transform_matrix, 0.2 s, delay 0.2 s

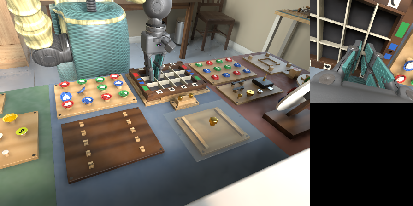R 484 121 31, 0 1 -100, 0 -100 -1, 12. Camera 1049 -156 381, -70 37 -61, 41 91 7
matrix: 1.000 0.002 0.003 0.484 0.002 -1.000 0.011 0.121 0.003 -0.011 -1.000 0.031; gripper: 0.012

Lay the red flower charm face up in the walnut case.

matrix: 1.000 0.004 0.003 0.483 0.004 -1.000 0.013 0.118 0.003 -0.013 -1.000 0.051; gripper: 0.043
